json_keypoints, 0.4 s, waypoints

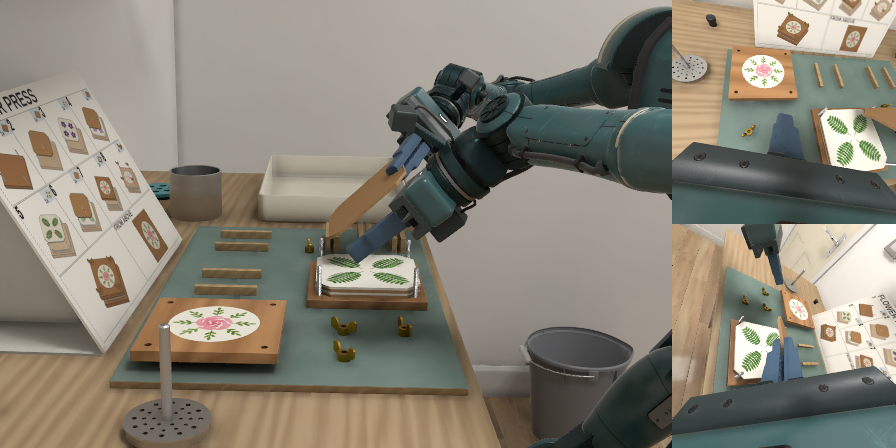R 444 -48 160, 47 76 -44, 69 0 73, 3. L 498 169 117, 72 -19 -67, -25 -97 0, 0. Base. Camera 530 1041 392, 0 -96 -27, -100 0 2
{"right": {"points": [387.3, -139.4, 213.0, 435.7, -47.8, 151.4, 451.4, -47.8, 168.0]}, "left": {"points": [412.7, 192.0, 197.5, 496.0, 159.5, 116.9, 501.0, 178.9, 116.8]}, "base": [0.0, 0.0, 0.000]}

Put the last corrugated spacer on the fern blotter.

{"right": {"points": [365.5, -87.8, 156.1, 431.2, 4.2, 114.6, 439.6, 4.2, 132.8]}, "left": {"points": [412.6, 191.6, 197.7, 496.3, 159.6, 117.2, 501.2, 179.2, 117.1]}, "base": [-0.1, 0.0, 0.000]}
